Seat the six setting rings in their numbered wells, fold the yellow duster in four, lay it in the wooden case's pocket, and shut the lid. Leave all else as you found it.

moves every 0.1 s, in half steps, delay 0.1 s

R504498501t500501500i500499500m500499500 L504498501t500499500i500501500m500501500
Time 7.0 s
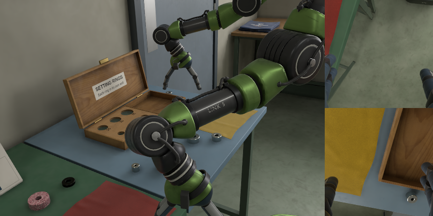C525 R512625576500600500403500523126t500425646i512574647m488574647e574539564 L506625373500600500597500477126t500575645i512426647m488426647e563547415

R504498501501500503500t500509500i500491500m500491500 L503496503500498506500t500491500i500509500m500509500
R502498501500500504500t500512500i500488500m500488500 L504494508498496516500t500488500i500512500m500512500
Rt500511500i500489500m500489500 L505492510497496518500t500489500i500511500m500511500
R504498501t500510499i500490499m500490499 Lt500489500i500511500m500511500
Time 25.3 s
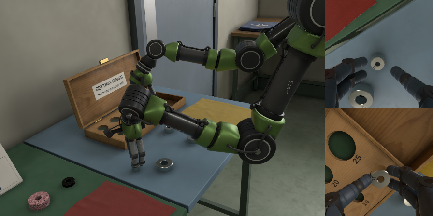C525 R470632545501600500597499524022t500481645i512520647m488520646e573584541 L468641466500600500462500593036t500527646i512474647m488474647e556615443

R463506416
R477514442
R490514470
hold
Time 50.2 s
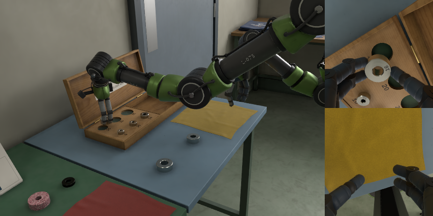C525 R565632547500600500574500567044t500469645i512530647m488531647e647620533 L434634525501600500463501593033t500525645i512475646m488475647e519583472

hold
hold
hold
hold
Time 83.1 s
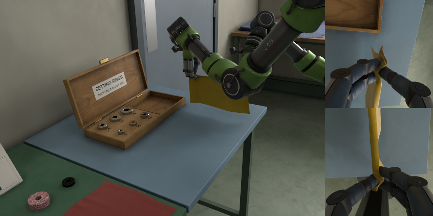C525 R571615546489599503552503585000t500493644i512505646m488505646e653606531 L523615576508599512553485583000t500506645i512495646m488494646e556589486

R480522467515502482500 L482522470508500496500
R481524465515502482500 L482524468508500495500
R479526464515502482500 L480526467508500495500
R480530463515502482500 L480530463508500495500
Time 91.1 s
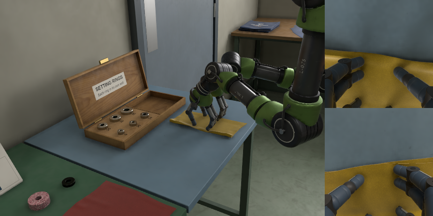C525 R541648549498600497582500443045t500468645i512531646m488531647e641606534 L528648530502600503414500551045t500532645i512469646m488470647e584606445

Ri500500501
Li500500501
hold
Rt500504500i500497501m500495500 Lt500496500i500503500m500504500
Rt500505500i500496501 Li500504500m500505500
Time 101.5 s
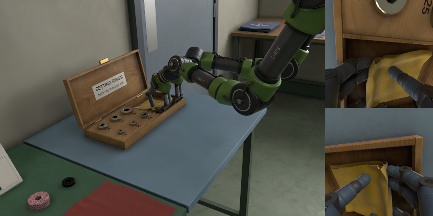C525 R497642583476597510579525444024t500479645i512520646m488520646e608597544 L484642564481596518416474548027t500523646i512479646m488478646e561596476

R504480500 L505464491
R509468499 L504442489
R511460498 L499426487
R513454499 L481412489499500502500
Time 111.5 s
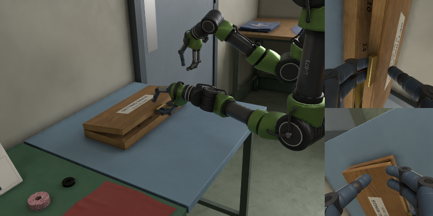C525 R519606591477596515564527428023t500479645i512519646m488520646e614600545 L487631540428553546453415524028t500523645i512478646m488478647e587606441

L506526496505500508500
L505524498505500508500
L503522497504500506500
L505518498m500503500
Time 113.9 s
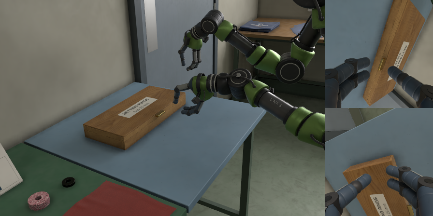C525 R519606591477596515564527428023t500479645i512519646m488520646e614600545 L508616509440571538431431520027t500523645i512478646m488479647e606601416

hold
hold
hold
hold
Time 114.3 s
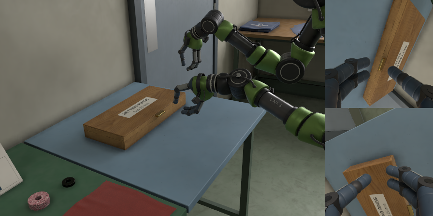C525 R519606591477596515564527428023t500479645i512519646m488520646e614600545 L508616509440571538431431520027t500523645i512478646m488479647e606601416

done
